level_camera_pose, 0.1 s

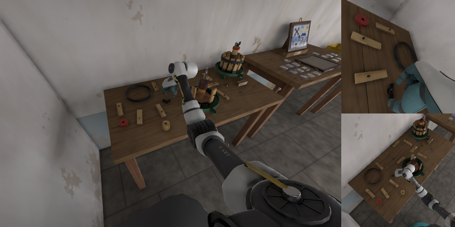R 6 495 634, 10 98 18, -94 3 35, 23, tips 15 21 124, 15 74 126, 6 44 74, -10 41 66, -22 39 60. Base. Head -26 43. Camera 632, 2 72 69, 100 -2 0
R501624409510598518406503535023t500500500i500500500m500500500r500500500l500500500 B500500500 E500500

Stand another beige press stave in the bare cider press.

R501624409510598518406503535022i500499500m500500501r500500499 B535494547
